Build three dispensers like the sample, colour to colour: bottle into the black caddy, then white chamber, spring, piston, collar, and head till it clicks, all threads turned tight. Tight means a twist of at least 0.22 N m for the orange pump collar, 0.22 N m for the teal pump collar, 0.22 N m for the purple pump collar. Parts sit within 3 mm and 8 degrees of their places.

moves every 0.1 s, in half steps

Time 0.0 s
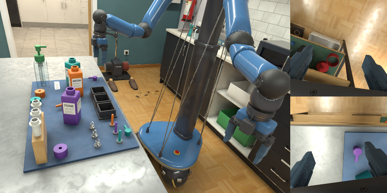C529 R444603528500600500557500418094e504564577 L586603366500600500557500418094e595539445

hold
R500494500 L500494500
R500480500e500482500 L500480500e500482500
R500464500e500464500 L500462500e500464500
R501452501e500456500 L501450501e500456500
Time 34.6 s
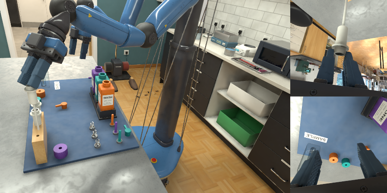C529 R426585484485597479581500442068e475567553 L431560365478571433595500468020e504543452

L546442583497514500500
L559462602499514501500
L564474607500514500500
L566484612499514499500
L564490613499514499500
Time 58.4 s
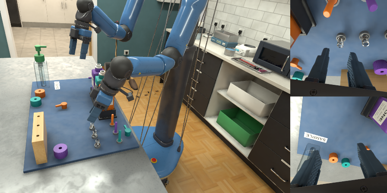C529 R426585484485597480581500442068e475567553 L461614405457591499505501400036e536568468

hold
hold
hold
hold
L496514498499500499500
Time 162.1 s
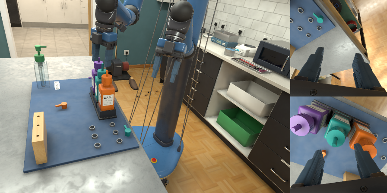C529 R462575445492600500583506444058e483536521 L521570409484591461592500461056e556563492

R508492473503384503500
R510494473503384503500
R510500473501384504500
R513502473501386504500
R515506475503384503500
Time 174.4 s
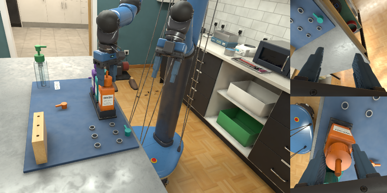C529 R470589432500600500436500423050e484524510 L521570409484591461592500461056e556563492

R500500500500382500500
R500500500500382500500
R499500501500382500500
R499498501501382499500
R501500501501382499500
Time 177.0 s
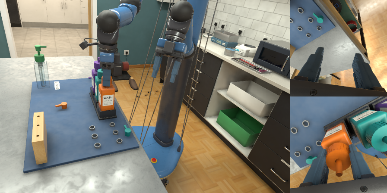C529 R470590432500600500496500600040e484524510 L522570409484591461592500461056e556563492

R500500500500592500500
R500500500500608500500
R500500500500616500500
R500500500500618500500
R500500500500618500500
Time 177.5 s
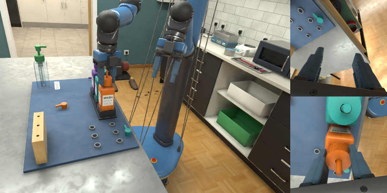C529 R470590432500600500584500554040e484524510 L522570409484591461592500461056e556563492

R500500500500618500500
R500500500500618500500
R500500500500618500500
R500500500500618500500
R500500500500618500500
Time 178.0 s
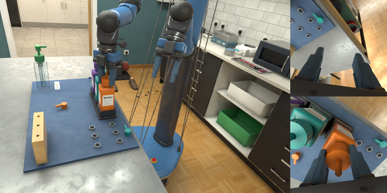C529 R470590432500600500591500459040e483523510 L522570409484591461592500461056e556563492

R500500500500618500500
R500500500500618500500
R500500500499618501500
R500500500499618501500
R500500500500618500500
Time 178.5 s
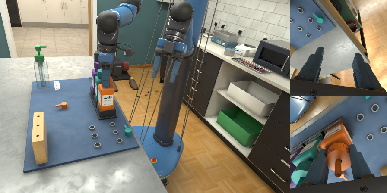C529 R470590432500600500503500400040e484524510 L522570409484591461592500461056e556563492

R500500500500618500500
R500500500500618500500
R500500500500618500500
R500500500500612500500
R500500500500600500510
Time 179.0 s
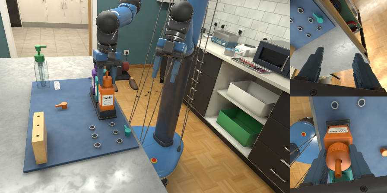C529 R470590431500600500408500460040e483523510 L521570409484591461592500461056e556563492

R500500500500572500500
R500500500500538500500
R500500500500490500500
R500498500500444500500
R501498501500410500500
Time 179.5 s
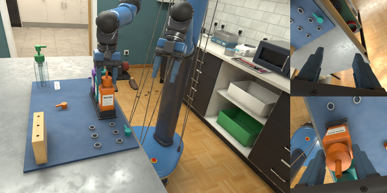C529 R470590431500600500410500457050e483523510 L521570409484591461592500461056e556563492

R501500501500392500500
R501500501500384500500
R500498500500382500500
R499500501500382500500
R500500500500382500500
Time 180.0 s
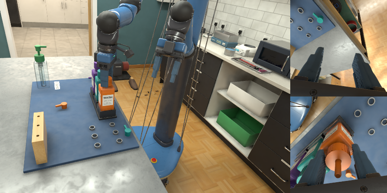C529 R470590432500600500497500400050e484524510 L522570409484591461592500461056e556563492

R500500500500382500500
R500498500500382500500
R499500501500382500500
R500500500500382500500
R501500501501382499500
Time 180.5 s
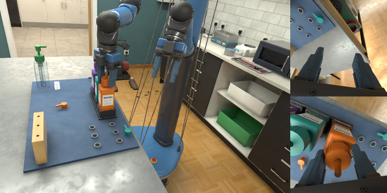C529 R470590431500600500589500454050e484524510 L522570409484591461592500461056e556563492

R501498501501382499500
R500498500500382500500
R500500500500382500500
R500500500500382500500
R500498500500382500500
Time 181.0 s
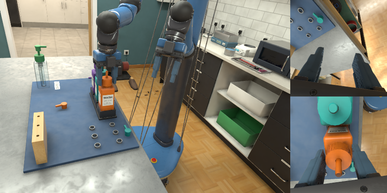C529 R470590431500600500581500559050e483523510 L521570409484591461592500461056e556563492

R500498500500382500500
R500500500500382500500
R500500500500382500500
R500500500500384500500
R501500501500390500500
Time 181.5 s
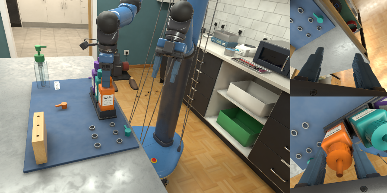C529 R470590431500600500484500599050e484523510 L521570409484591461592500461056e556563492

R501498501500400500483
R500498500500428500500
R499500501500456500500
R499500501500480500500
R500500500500494500500
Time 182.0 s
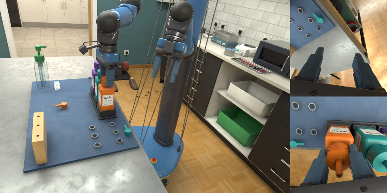C529 R470590432500600500440500580040e484524510 L522570409484591461592500461056e556563492

hold
hold
R500500500500500500493
R500500500500500500504
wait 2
R500500500500532500500
R500500500500566500500
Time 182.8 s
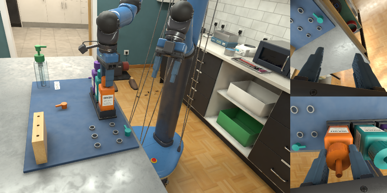C529 R470590431500600500453500588039e484523510 L522570409484591461592500461056e556563492

R500500500500590500500
R500500500500608500500
R500500500500616500500
R500500500500618500500
R500500500500618500500
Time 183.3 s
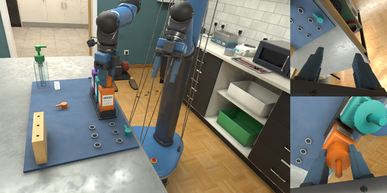C529 R470590432500600501552500586039e483523510 L521570409484591461592500461056e556563492

R500500500500618500500
R500500500500618500500
R500500500499618501500
R500500500499618501500
R500500500500618500500
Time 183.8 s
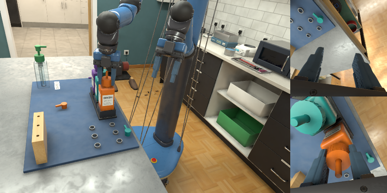C529 R470590432500600500600500503039e483524510 L522570409484591461592500461056e556563492

R500500500500618500500
R500500500500618500500
R500500500500618500500
R500500500500616500500
R500500500500610500500
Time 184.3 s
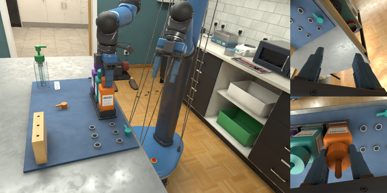C529 R470590432500600500538500407039e483523510 L522570409484591461592500461056e556563492

R500500500500598500500
R500500500500568500500
R500500500500538500500
R500500500500526500500
R500500500500524500500
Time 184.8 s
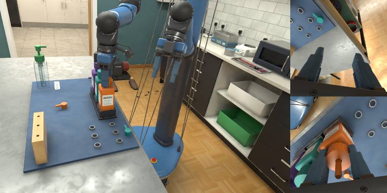C529 R470590431500600500491500400039e483523510 L522570409484591461592500461056e556563492

R500500500500522500500
R500500500500522500500
R500500500500522500500
R500500500500522500500
R500500500500522500500
